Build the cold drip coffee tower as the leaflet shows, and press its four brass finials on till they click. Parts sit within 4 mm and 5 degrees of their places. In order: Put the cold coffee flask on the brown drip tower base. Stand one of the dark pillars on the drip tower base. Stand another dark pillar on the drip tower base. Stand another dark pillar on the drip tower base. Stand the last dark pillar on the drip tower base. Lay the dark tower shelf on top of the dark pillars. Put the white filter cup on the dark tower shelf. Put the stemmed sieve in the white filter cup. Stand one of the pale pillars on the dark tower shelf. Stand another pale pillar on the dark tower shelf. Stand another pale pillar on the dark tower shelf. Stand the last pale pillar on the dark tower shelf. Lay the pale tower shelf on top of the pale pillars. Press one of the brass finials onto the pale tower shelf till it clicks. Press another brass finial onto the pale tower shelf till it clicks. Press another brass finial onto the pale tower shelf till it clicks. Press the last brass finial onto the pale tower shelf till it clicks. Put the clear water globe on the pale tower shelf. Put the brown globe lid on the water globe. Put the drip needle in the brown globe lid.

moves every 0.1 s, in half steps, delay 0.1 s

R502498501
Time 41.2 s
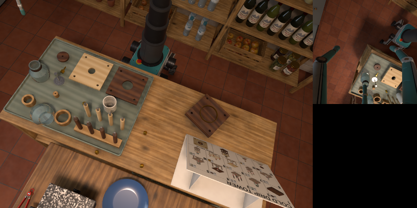C566 R385693448500600500592500461175t500404700i583548700m417548700e398596536

B501501505
B502505516
B503509532
B505514548
B507517560
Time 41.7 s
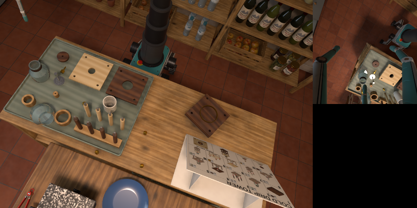C566 R390694437501600500594499467175t500404700i583548700m417548700e398596528

B508519568
B507520572
B507520571
B507518566
B506515556
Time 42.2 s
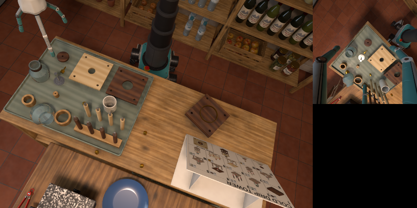C566 R419693396500600501600500491175t500404700i583548700m417548700e403595487

R499498502 B505512543
B503508528
hold
hold
hold
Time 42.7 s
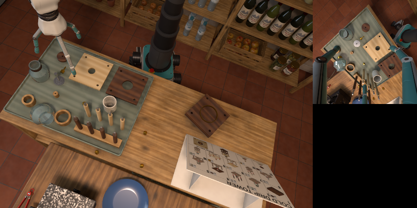C566 R435693380500600500600500502175t500404700i583548700m417548700e410596465

hold
hold
hold
hold
hold
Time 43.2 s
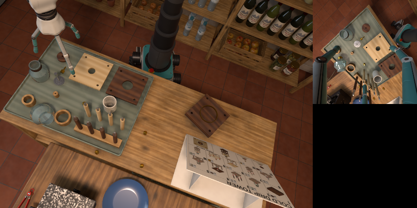C566 R434693380500600500600500502175t500404700i583548700m417548700e409596466

hold
R501500502
R487510506500502500500t500506500i495497500m505497500
R467522507500506500500t500512500i490494500m510494500
R441540513500510500500t500512500i490494500m510494500
R419554515500514500500t500511500i491495500m509495500
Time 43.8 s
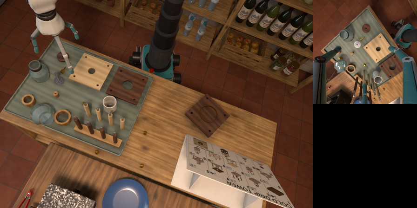C566 R432695380500600500600500501165t500411700i577544700m423544700e409598466

R404568519500516500500t500511500i490495500m510495500e489544526
R393576520499518502500t500511500i491495500m510495500
R390578521499520502500t500511500i491495500m509495500
R390580521499520502500t500511500i491494500m509494500
R391576521501518502500t500511500i491494500m509494500
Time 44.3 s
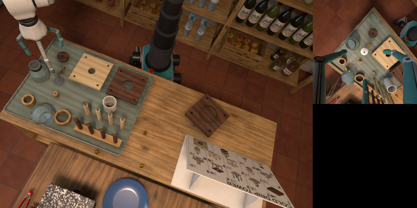C566 R411710384501600500599499489125t500432700i560535700m440535700e407606471

R400574520501516502500t500511500i490494500m510494500
R424568518501514502500t500511500i490495500m510495500
R452560514t500511500i490495500m510494500
R476542509t500512500i490494500m510494500
R491520505499502502500t500501500i499499500m501499500
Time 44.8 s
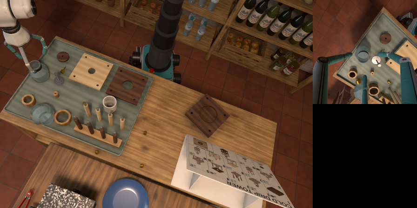C566 R394724387501600501598499479088t500451700i544526700m456525700e406617472

Rt500509499i488493499m512494499
Rt500503500i498499500m502499500
Ri496498500m504498500
Rt500499500m499500500
hold
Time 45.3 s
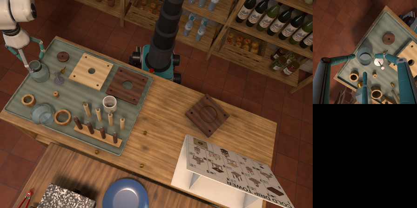C566 R394726387500600500598500478072t500458699i537521700m463521699e406618472

hold
R504494505
R506492507
hold
hold
hold
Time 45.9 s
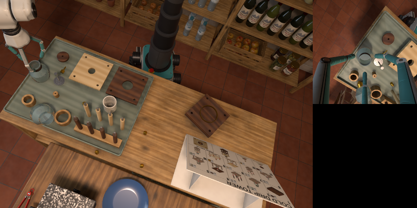C566 R394725387500600500598500478072t500458699i537521700m463521699e406616472

hold
R501514502
R501530502
R501546502
R501548502
R502536501
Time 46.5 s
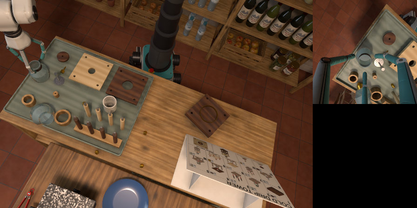C566 R394729387500600500598500478072t500458699i537521700m463521699e406623473

hold
hold
hold
hold
Rt500513500i490494500m512493500
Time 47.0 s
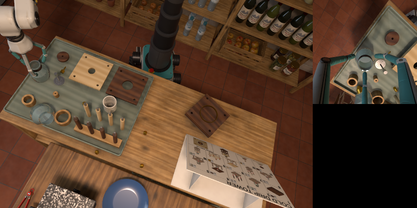C566 R394734387500600500598500478072t500458699i537521700m463521699e407630473

Ri487492500
Rt500512500i489493500m511494500
hold
Ri495498499m503498500
Rt500502500i493497499m505498500
Rt500504500i491496498m507497499
Rt500505500i489494498m508496499
Ri488494497m509496498
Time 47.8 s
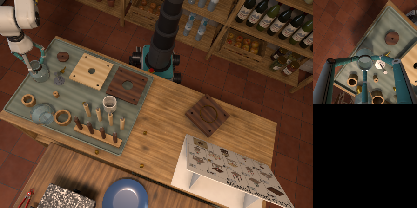C566 R394734387500600500598500478043t500473700i524514700m476514700e407630473

Rt500506499i487493496m510495497
Rt500506498i486492496m512495496
hold
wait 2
R501480504
R501462504
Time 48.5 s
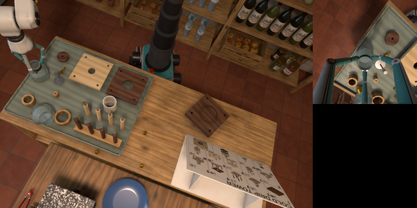C566 R394734387500600500598500478042t500473700i524513700m476514700e407630473

R501442504
R503434503
R503446503
R503466503
hold
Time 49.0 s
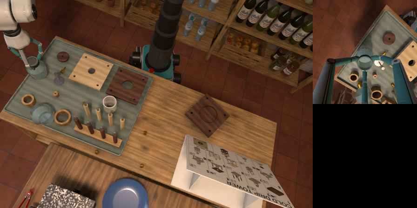C566 R394725387500600500598500478042t500472700i524513700m476514700e406616472

hold
hold
hold
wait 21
R505472503
R511448503
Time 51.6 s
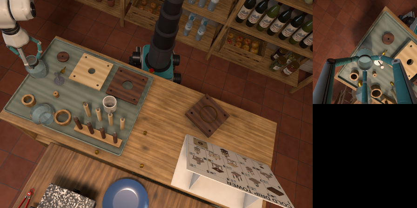C566 R394724387500600500598500478042t500472700i524513700m476514700e406615472

R535422498e499480513
R565414494e496516524
R602424485
R633438477
R654456471500500500500
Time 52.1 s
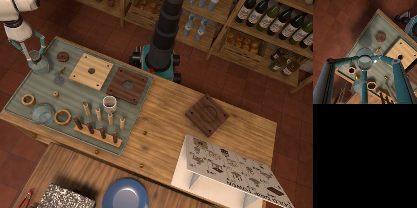C566 R406711385500600500598500478042t500472700i524513700m476513700e406614474

R654480473e501572466
R652490473e506566455
R652494473500502500500e509548443
R652494473e512524432
R654492473e516502418
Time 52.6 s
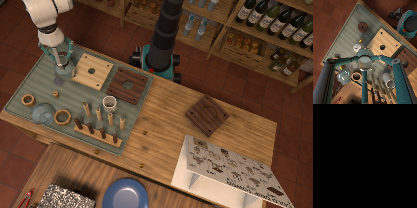C566 R435709379500600500597500477042t500472700i524513700m476514699e407625466

R660490471
R665490472
R666492471500502500500
R657494474
R653494475
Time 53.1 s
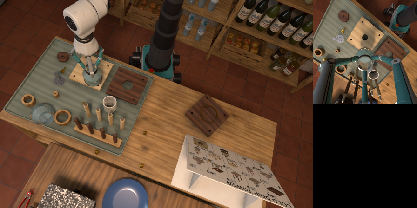C566 R466709373499600500597501477042t500472700i524513700m476514699e413629447

R651494476
R651494476499500498500e561526399
R653494475
R653494475499502498500e577514397
R653496475e584512399
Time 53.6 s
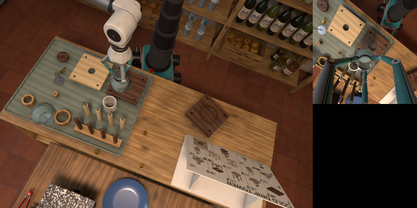C566 R492708367500600500597500476042t500472700i524513700m476514699e422634430

R651496476e591514403
R651496476e598514407
R651494476
R653494475
R653494475
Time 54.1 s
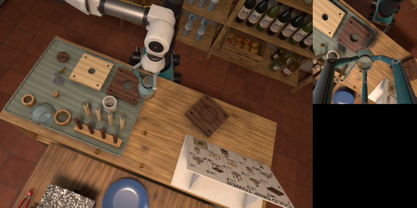C566 R525708361500600501597500475042t500472700i524513700m476513699e446637406

R651494476500502500500
R651494476
R651496476e632504444
R653496475e634498451
R651496476
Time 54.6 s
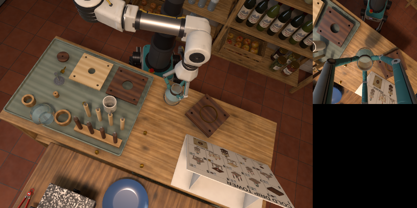C566 R552708356500600501597501475042t500472700i524513700m476514699e466639395

R651494476498502499500
R651494476
R651498476
R647508477
R631534479
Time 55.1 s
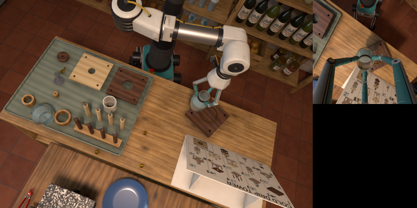C566 R584708349500600501596500474042t500472700i524513700m476514699e501638387

R606562484
R570576490
R538574495
R516550499
R505528503
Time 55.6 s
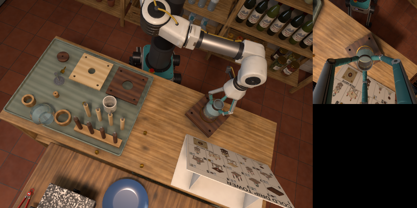C566 R599721347500600501596500474042t500472700i524513700m476514699e518644390

hold
hold
hold
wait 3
R501498502501502502500
hold
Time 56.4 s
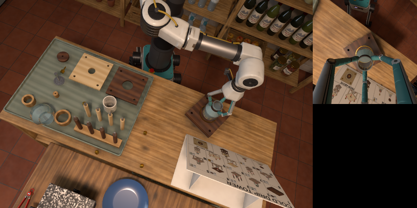C566 R599722347500600501596500474042t500472700i524513700m476514699e518645390

R501498502
hold
hold
R501500502
R499504502
R499510504
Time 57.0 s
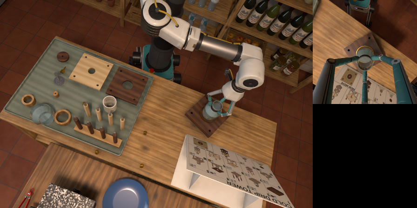C566 R599723347500600501596501473042t500472700i524513700m476514699e518645391

R499510504
R501510504
R502510501
R502510501
R502510501
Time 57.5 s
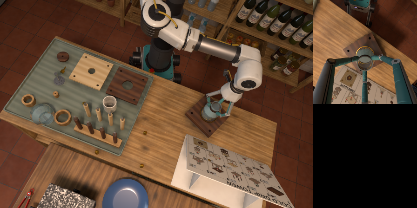C566 R598725347500600501596501473042t500472700i524513700m476514699e518646391

R501506502
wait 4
Rt500501500i499500500m501500500
Rt500499500i500500501m500499500
Ri501500500m499500500
Rt500498500i501500500m499500500
Rt500498500i501501499m498501500
Rt500497500i502501500m498501500
Rt500492500i506504500m493504500
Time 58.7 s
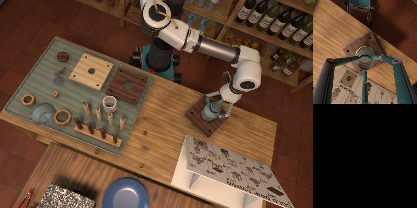C566 R598727347500600501596501473048t500470700i527515700m474515700e518647391

Rt500492500i506504500m493504500
hold
hold
R502484501
R502470501
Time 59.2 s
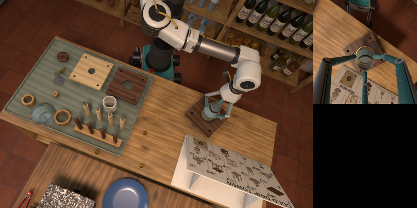C566 R598727347500600501596501473064t500461700i533519700m467519700e518647391

R502458501
R503456503
R503466503
hold
hold
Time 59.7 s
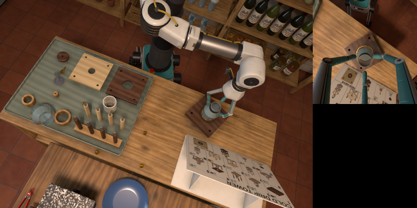C566 R599720347500600501596501473064t500461700i533519700m467519700e518644390

hold
hold
R491484498500498500500t500506500i494497500m505497500
R475470493500496500500t500512500i489494500m510495500
R445466480500492500500t500513500i489494500m511494500
R415470470500486500500t500504499i495497499m505497499
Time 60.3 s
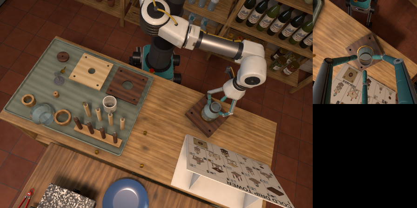C566 R597718346500600501596501474052t500468700i528516700m471516700e516643390

R391476460500482500500t500514496i482490494m517490495
R375480457500480500500t500501500i498499500m501499500
R371482456500480500500t500510498i489494497m511494497
R368482454500480500500t500495502i507504503m494504503e402480499
R368482454500480500500t500497501
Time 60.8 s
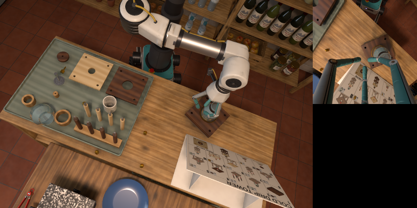C566 R574713338500600500599500486019t500482698i512507697m486508697e495640388

R368482454500480500500
R368480454500480500500m498501500
R368480454500480500500
R367480455501480502500
R367482455499480502500
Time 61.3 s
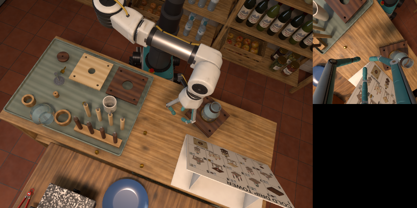C566 R550710330501600500600499498033t500477699i520511700m480512700e480637390

R368482454499480502500
R368482454498480501500e440478515
R368480454500480500500
R368480452500480500500
R368480454500480500500
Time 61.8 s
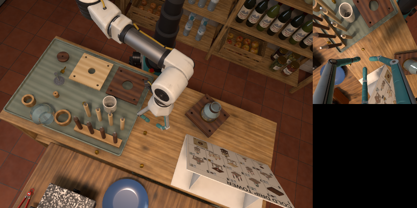C566 R521706319500600500599500514033t500477699i520511700m480512699e465633394

R368480454500480500500
R373482457498480501500
R382486459498482501500
R408500468499486502500
R434514479499490502500
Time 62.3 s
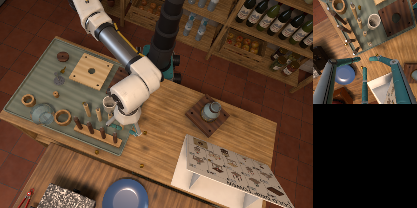C566 R495704310501600500596499527033t500477699i520511700m480512699e460631396

R466518491
R485512498
hold
R501498502500500500500
hold
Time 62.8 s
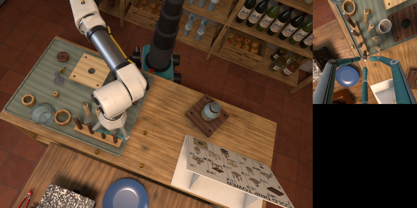C566 R488706308500600500595500530033t500477699i520511700m480512699e460632396

hold
hold
R503514503e506502498
R503532503
R503554503
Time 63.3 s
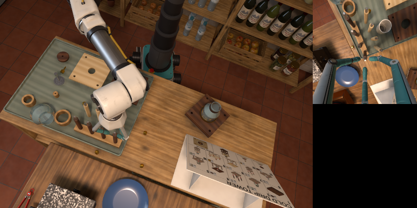C566 R488707308500600500595500530033t500477699i520511700m480512699e460632396

R505566503
R505566503
R503558503
R503538503
hold
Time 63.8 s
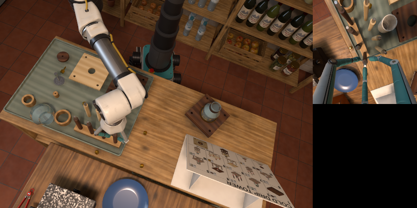C566 R489720308500600500595500530033t500477699i520511700m480512699e462638396

hold
hold
hold
Rt500510500i492495500m509495500
hold
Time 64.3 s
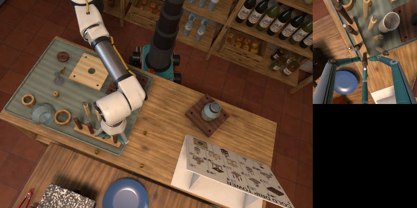C566 R489722308500600500595500530029t500480699i518510700m482511700e462638396

hold
hold
Ri497499499m502498500
Rt500502500i496499498m503498499
Rt500503500i495498498m504497499
Ri495498498m505497498
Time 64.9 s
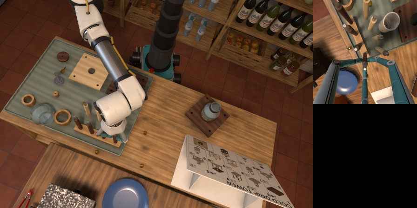C566 R489722308500600500595500530015t500486700i512507699m488507700e462638396

Rt500504500i495497498
Ri494496498m506497498
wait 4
R503484503
R503474503
R503462503
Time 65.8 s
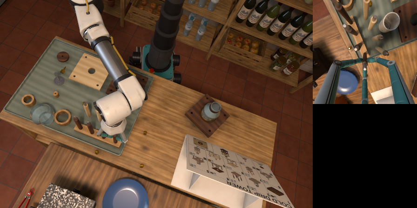C566 R489721308500600500595500530014t500487701i512507699m488507700e462638396

R503458503
R503454503
R502452501
R501450502
R501450502e499474496
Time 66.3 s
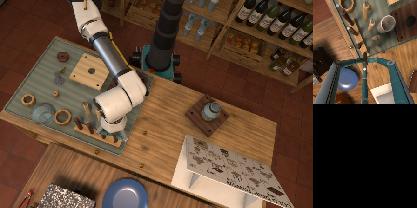C566 R489713308500600500595500530014t500487701i512507699m488507700e461634396

R501462504
hold
hold
hold
hold
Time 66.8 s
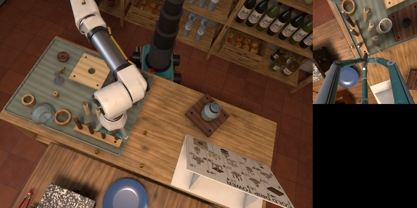C566 R489708308500600500595500530014t500487701i512507699m488507700e460631396

hold
hold
R503496503
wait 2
R524496506
R549496511498502501500
R582496516499504502500
R606496522499506502500
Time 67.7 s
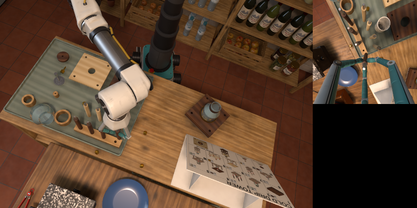C566 R493708308500600500595500530014t500487701i512507699m488507700e461632396

R627496524501508502500
R641496526501508502500e559504479
R645496527499508502500e564502478
R648496529499508502500e571502478
R648496529499510502500e581504477
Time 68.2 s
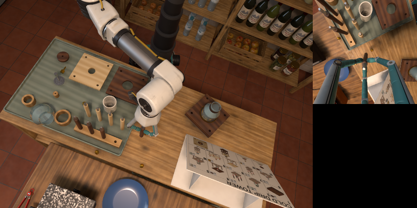C566 R521707313498600499597502524014t500487701i512507699m488506700e472633391

R648498529e588508479
R648498529500508500500e592504480
R648498529498508501500
R648496529498510501500
R647496527499510502500
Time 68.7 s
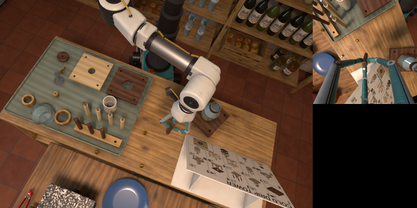C566 R550708318497600499598503518014t500487701i512507699m488506700e490634387

R647496527499510502500
R647498527499508502500
R648498529499508502500e632490510
R646498529498508501500
R641496528496508501500
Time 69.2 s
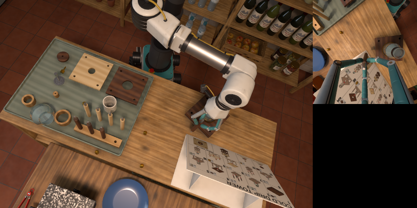C566 R579708322495600499599505512014t500487701i512507699m488506700e516633387

R630500527498508501500
R604512522499506502500
R573524517
R541522511498502501500
hold
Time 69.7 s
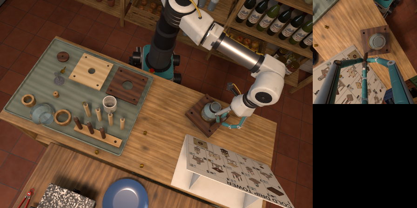C566 R598711326494600499599506508014t500487701i512507699m488506700e539633394

R505502503
hold
hold
hold
R497502503
R495506504
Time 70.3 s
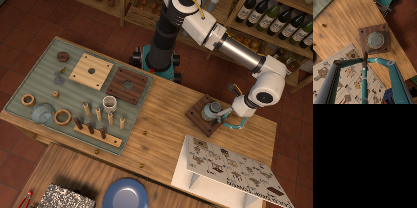C566 R599711326495600498600505508014t500487701i512507699m488506700e539633394

R493510504
R495510504
R497510505
R499512504
R499516504
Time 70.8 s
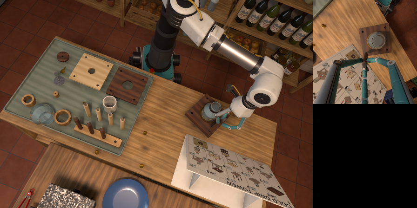C566 R598713326495600498600505508014t500487701i512507699m488506700e538634394

R499520504
R501526504
R501528504
R501528504
R499522504
